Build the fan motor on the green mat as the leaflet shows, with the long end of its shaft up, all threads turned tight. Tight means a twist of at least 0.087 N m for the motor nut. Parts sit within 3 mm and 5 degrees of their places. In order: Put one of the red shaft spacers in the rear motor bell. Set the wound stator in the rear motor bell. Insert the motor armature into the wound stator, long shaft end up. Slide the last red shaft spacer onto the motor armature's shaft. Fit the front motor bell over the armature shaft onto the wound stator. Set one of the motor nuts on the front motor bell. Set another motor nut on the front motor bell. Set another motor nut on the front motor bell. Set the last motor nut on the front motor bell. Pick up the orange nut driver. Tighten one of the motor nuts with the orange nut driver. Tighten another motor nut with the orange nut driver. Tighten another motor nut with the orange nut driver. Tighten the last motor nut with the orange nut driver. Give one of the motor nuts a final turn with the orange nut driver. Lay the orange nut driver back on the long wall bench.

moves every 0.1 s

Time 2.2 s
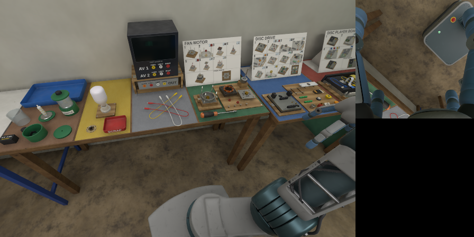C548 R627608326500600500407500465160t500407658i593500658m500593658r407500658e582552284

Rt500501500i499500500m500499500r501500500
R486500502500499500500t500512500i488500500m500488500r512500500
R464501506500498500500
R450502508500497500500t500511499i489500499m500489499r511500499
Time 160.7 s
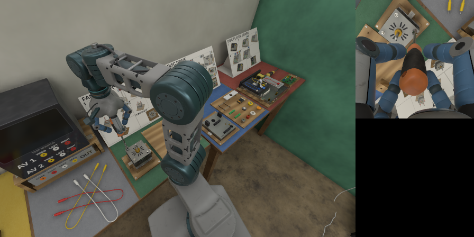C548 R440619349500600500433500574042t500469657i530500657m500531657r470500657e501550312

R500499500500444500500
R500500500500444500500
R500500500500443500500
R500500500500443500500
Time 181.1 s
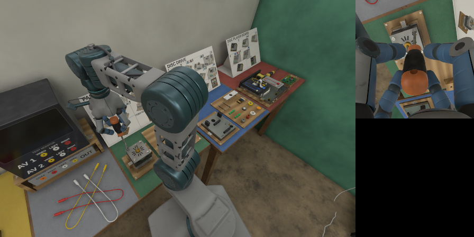C548 R440619349500600500532499595043t500469658i531500658m500531658r469500658e498550307

R501500501499440500500
R500500500499440500500
R500500500500441500500
R500500500500441500500
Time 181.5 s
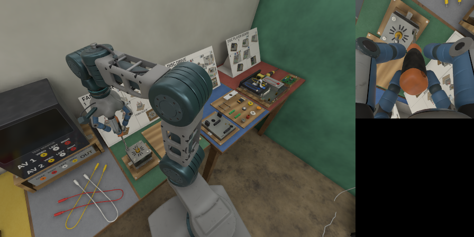C548 R440619349500600500447500585043t500469658i531500658m500531658r469500658e501550311

R500500500500440500500
R500500500499440500500
R500500500499440500500
R500500500500441500500
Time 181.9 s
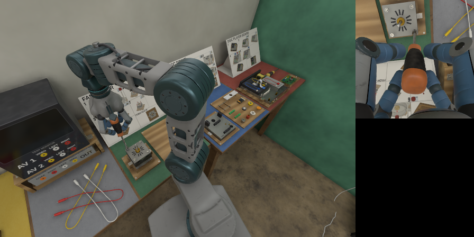C548 R440619349500600500401500512043t500469658i531500658m500531658r469500658e503550314

R500500500500441500500
R500500500500440500500
R500500501500440500500
R500499500500441500500
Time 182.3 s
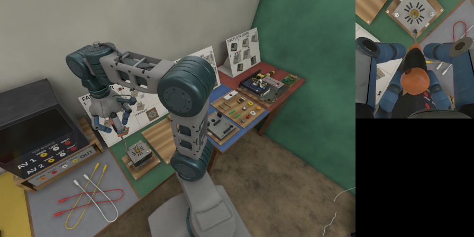C548 R440619349500600500428500431043t500469658i531500658m500531658r469500658e504550317

R500500500500441500500
R500500500500440500500
R500500500500440501500t500502499i497500499m500496499r504500499
R501500500500440500500t500506498i492500497m500491497r509500497
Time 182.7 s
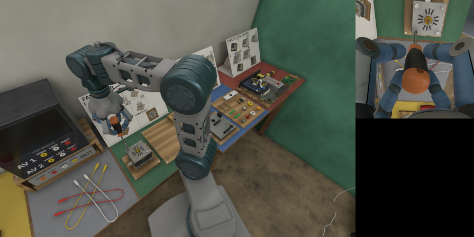C548 R440619349500600500508500400040t500470657i529500657m500530657r471500657e505551319

R501500500500453500500t500505500i495500500m500494500r506500500
R500500500500476500500
Rt500502501i498500501m500498501r502500501
Rt500504500i497500500m500496500r504500500
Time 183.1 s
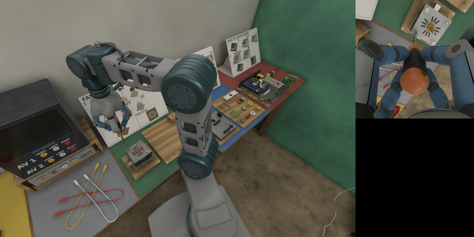C548 R440619349500600500539500408030t500475657i525500657m500524658r476500657e505551320

Rt500505500i496500500m500495500r505500500
Rt500499500i496500500m500500499r501500500
Rt500503498i496500498m500494497r505500497
R500500500500513500500t500507496i490500495m500488494r511500494
R500500500500536500500t500511495i486500493m500484493r516500492
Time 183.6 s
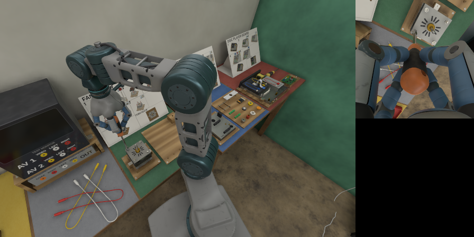C548 R440619349500600500532500405028t500476657i523500657m500523657r478500657e505551320

R500499500500553500500r515500493
R500498500500559500500
R500499500500559500500
R500499500500559500500
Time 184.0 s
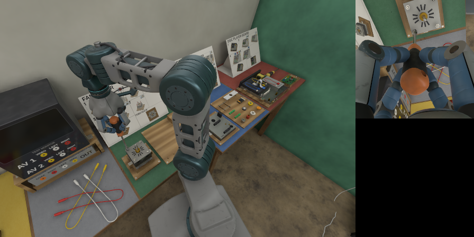C548 R440619349500600500453500412027t500477657i522500657m500523657r478500657e505550318

R500499500500559500500
R500499500500559500500
R500499500500559500500
R500499500500559500500
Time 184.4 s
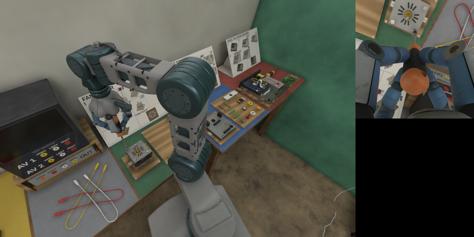C548 R440619349500600500402500479027t500477657i522500657m500523657r478500657e504550315

R500499500500559500500
R500499500500559500500e497500496
R500499500500559500500
R501500500500559500500
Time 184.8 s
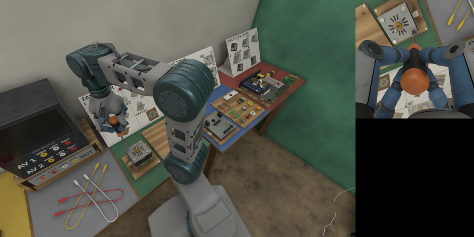C548 R440619349500600500421500562027t500477657i522500657m500523657r478500657e502550313

R500500500500559500500
R500499500500559500500
R501499500500559500500
R501499500500559500500
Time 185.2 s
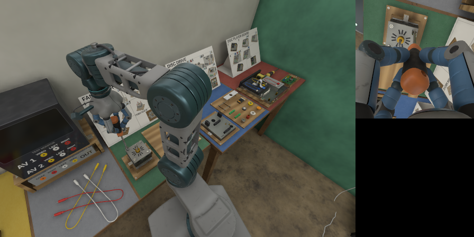C548 R440619349500600500497500600027t500477657i522500657m500523657r478500657e500550309

R500499500500559500500
R500499500500559500500
R500499500500559500500
R500499500500559500500
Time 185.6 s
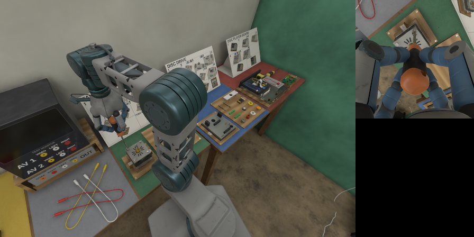C548 R440619349500600500574500567027t500477657i522500657m500523657r478500657e497550305

R500499500500560500500
R500499499500560500500
R500499499500560500500
R500499500500560499500
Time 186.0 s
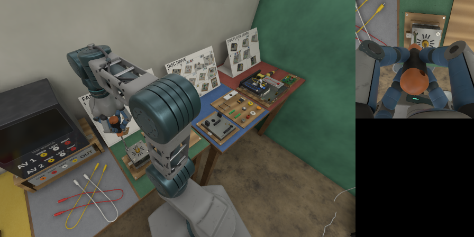C548 R440619349500600500599500486027t500477657i522500657m500523657r479500657e493550301

R500499500500547499500
R500500500501524500500t500509496i486500493r513500494
R501500500501508500500i485500493m500482492
hold
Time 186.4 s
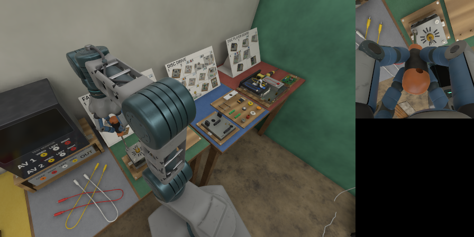C548 R440619349500600500585500447028t500477657i524500657m500524658r478500657e491550299

hold
R500500501500488500500
R500500501500477500500e506500507
R500500500500482500500
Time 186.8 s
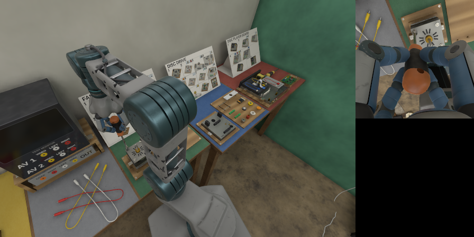C548 R440619349500600500593500463028t500477657i523500657m500524658r479500657e492550300

hold
hold
hold
R501494501t500511495i481501490m501479489r516501492
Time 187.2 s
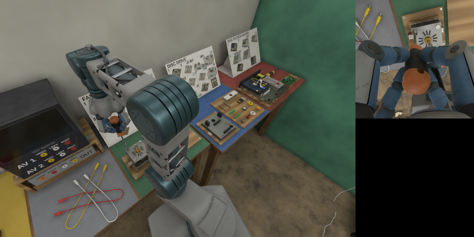C548 R440619349500600500595500468028t500477657i523500657m500524658r479500657e493550300

R501490500t500518491i470501482m501468481r527501484
R500491500t500521489i466501478m501464477r531501481
R500495500500496500500t500521489i466501478m501464477r531501481
R501498498500475500500i466501478m501464477r531501481
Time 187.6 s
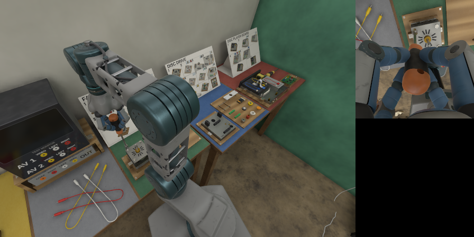C548 R440616349500600500595500470027t500477656i523500657m500524657r480500656e493550300

R504499496500454500500i466501478m501464477r531501481
R505499494500444500500
R505499494499441500500
R505500495499441500500
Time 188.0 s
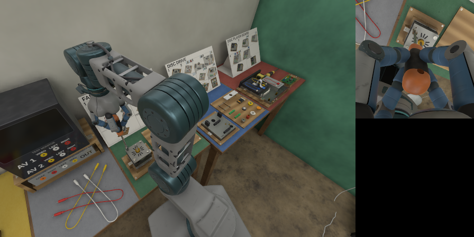C548 R441616347500600500590500544027t500477656i523500657m500524657r480500656e498550302

R505500495500441500500
R505499494500441500500
R505499494500441500500i466501478m501464476r530501481
R505500495499441500500i466501478m501464476r530501481
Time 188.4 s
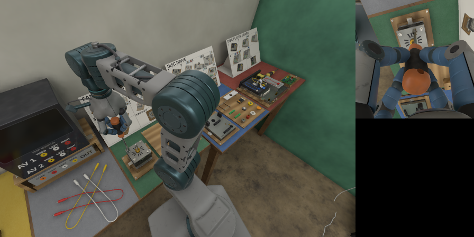C548 R443616345500600501524499597027t500477656i523500657m500524657r480500656e504550304

R505500495499441500500i466501478m501464476r530501481
R505499495500441500500i466501478m501464477r530501481
R505499494500442500500i466501478m501464477r530501481
R504499494500442500500i466501478m501464477r530501481
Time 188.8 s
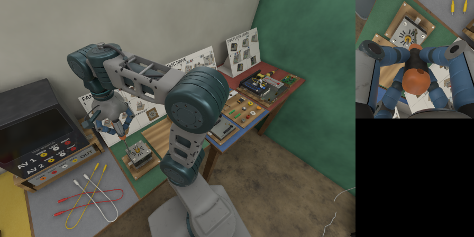C548 R445616342500600500441500581027t500477656i523500657m500523657r480500656e509550307

R504500495500441500500i466501478m502464477r530502481
R505500495499441499500i466502478m502464477r530502482
R505499494499442499500i466502478m502464477r530502482
R504499494500442500500i466502478m502464477r530502482
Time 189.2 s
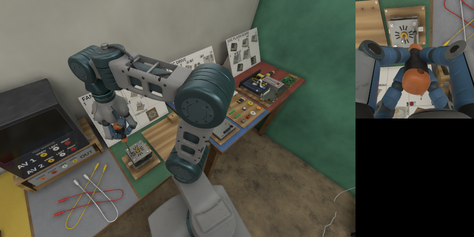C548 R447616340500600500400500507027t500477656i523500657m500523657r480500656e513550310

R505500494500441501500i466502478m502464477r530502482
R505500495500441500500i466502478m502464477r530502482
R505499495500442500500i466502478m502464477r530502482
R504499494500442500500i466502478m502464477r530502482
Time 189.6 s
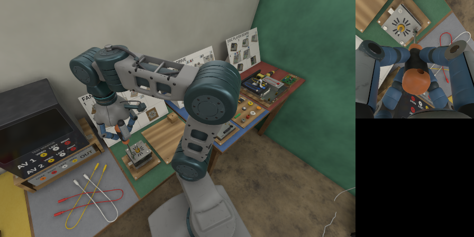C548 R449616337500600500430500429027t500477656i523500657m500523657r480500656e517550312

R504499494500445500500i466502478m502464477r530502482
R503501497500465500500i466502478m502464477r530502482
R501502499500487500500i466502478m502464477r530502482
Ri466502478m502464477r530502482
